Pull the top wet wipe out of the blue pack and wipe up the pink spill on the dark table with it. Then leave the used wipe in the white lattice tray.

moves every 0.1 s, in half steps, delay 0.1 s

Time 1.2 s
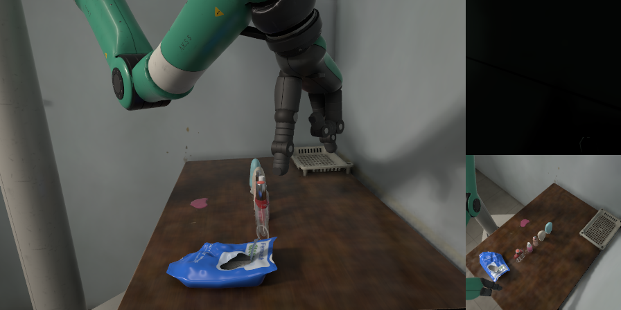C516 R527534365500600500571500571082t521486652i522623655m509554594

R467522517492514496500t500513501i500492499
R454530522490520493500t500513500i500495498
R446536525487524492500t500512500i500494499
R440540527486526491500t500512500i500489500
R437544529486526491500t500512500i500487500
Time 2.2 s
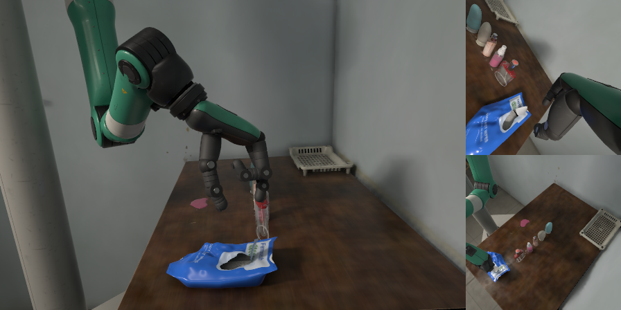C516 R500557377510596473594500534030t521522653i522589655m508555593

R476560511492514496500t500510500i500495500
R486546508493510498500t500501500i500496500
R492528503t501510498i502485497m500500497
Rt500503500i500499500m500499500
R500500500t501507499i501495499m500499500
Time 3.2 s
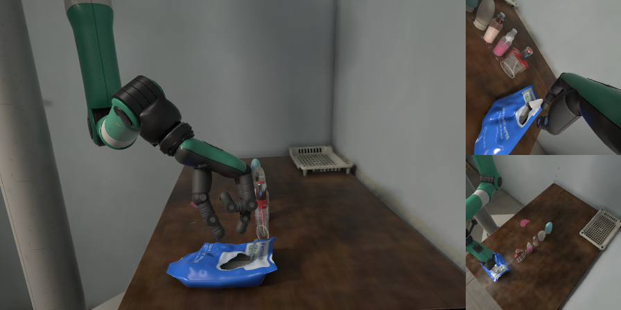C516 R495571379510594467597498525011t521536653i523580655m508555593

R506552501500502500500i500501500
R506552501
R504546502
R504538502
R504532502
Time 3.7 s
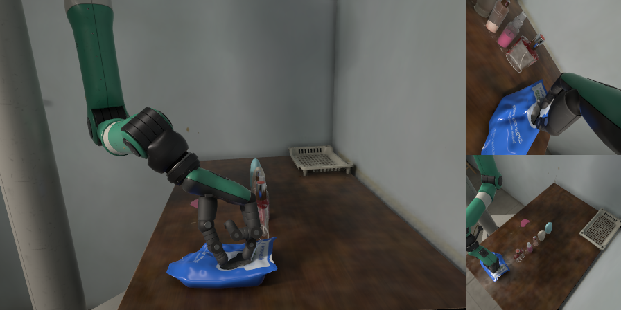C516 R496585379509594467597499524013t521534653i523582655m509555593

R503522500
hold
hold
hold
hold
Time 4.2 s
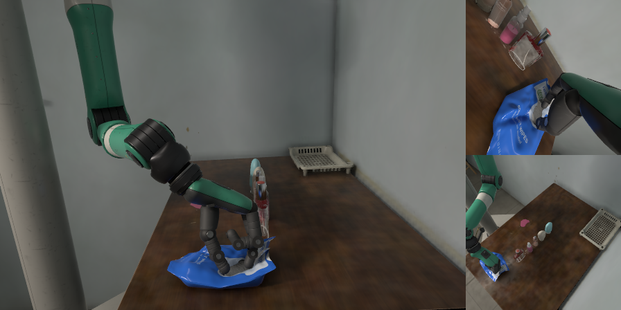C516 R497589379510594467597498524013t521534653i523582655m509555593

R500502500
R500506500
R500508500
R500508500
R500508500
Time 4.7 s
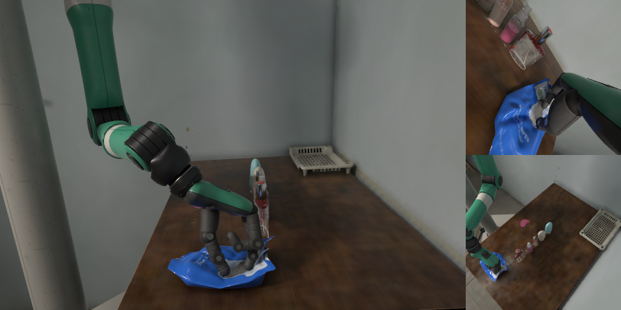C516 R497590379510594467597498524013t521535653i523582655m509555593

R500508500
R500508500t500499500
R500508500
R500508500
R498510501i499501500
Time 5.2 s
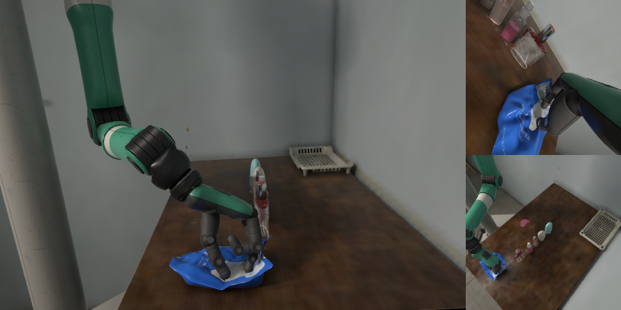C516 R497592379510594467597498524013t521535653i523581655m509555593

R498514501
R500500500i499502500
R500498500
Rt502499500
hold
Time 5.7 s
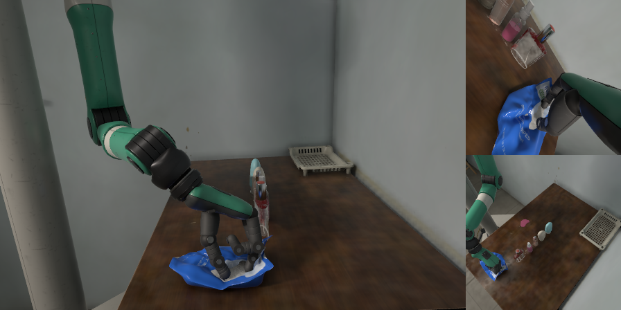C516 R497591379510594467597498524013t521534653i523581654m509555593

Ri499502501
hold
Rt500502501i500498501
Rt500503501i501494500
R498502501t500504500i501493499
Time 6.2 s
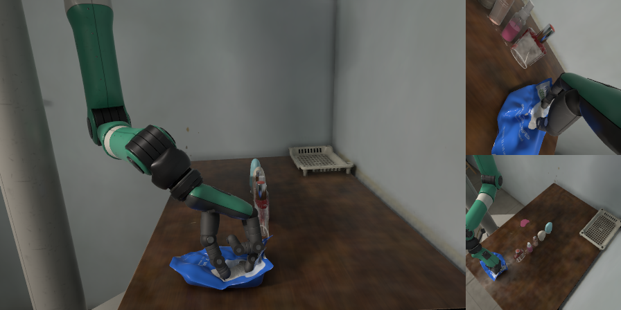C516 R497591379510594467597498524012t521535653i523581655m509555593

Rt500506500i501492500
Rt500506500
Rt501505500i501494500
Rt500506499i501491499
Rt500506499i501491499
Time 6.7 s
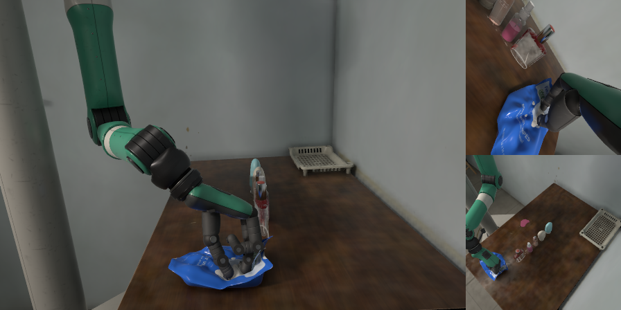C516 R497591379510594467597498524002t521541654i524574656m509555593

Rt500506500i501492499
Ri501492499
Rt501504500
Rt501506500i501494499
Rt501506500
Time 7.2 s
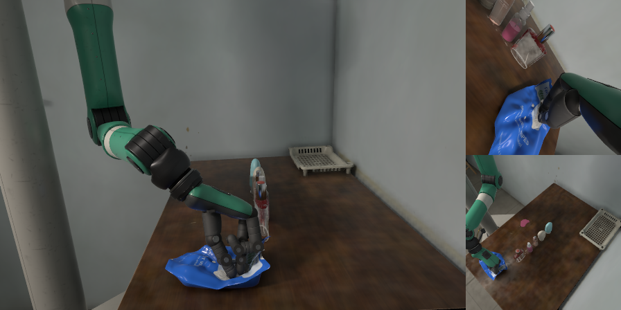C516 R497591379510594467597498524000t521548654i525563655m509555593

R500502500t500506499
Ri500499500
Rt501507497i501494498m500500498
Rt502511496i502490497m500499496
Ri502489496
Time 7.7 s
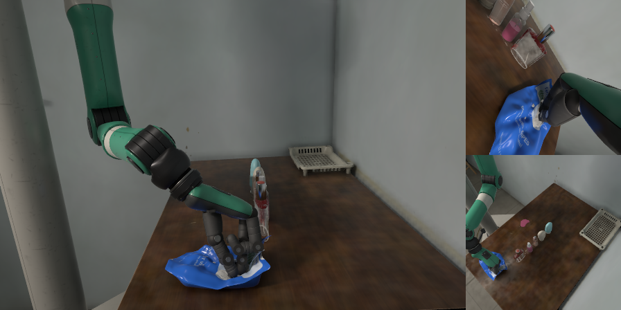C516 R497591379510594467597498524000t520550654i525565655m509555592

Rm500500496
Rm500500496
Rt503511497m500500496
Rm500500496
R500504500m500500496
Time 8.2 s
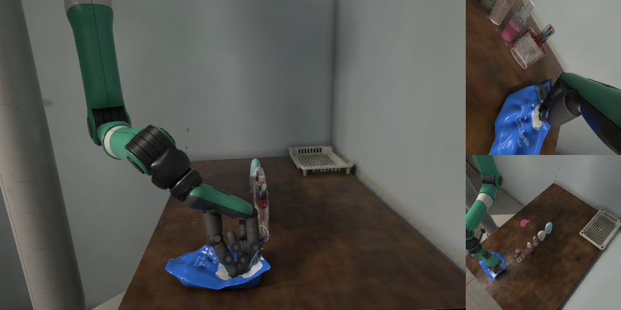C516 R497591379510594467597498524000t520551653i525565655m509554585

Rm500500496
Rm500500496
Rm500501497
hold
Rm500501499
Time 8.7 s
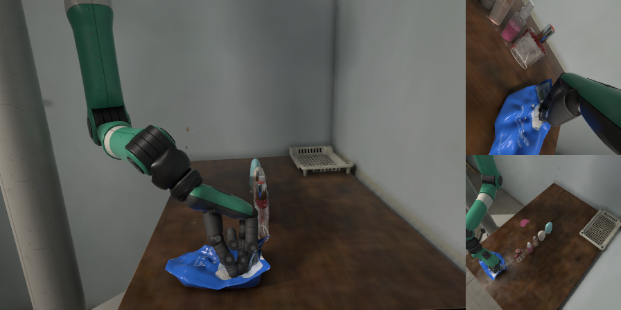C516 R497591379510594467597498524000t520551653i525565655m509555580

Rm500501499
hold
hold
hold
hold
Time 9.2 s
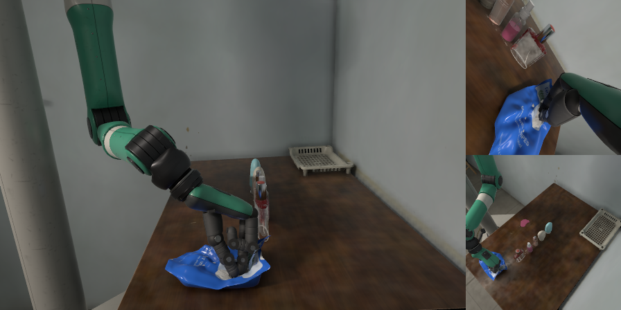C516 R497591379510594467597498524000t520551653i525565655m509556579

hold
hold
hold
hold
R498498501
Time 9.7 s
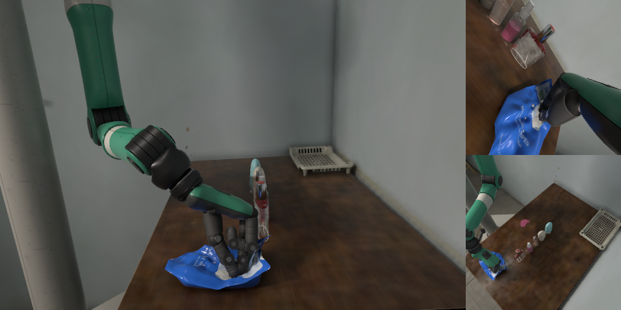C516 R497591379510594467597498524000t520551653i525565655m509556579

R498492501
R499484498
R500476497
R500470500
R500470500
